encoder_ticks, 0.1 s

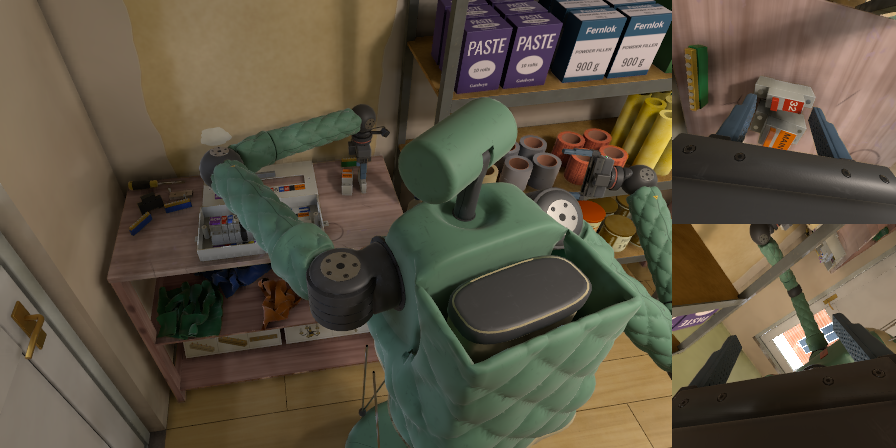R joints -48 29 69 134 -30 76 -132, 282 -517 272, 50 86 5, -31 23 -92, 110. L joints 86 18 -94 95 85 -84 -27, 742 -113 79, 0 0 -100, -96 26 0, 64. Torso joints 688. Base. Camera -461 454 1139, 66 -26 -71, -38 -92 -2
1506,2380,2831,3574,1710,2912,547,110,3027,2247,975,3130,3020,1087,1738,64,688,0,0,2048

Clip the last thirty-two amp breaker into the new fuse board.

1506,2377,2828,3572,1708,2915,544,110,3019,2244,961,3126,3009,1101,1739,57,691,0,0,2048
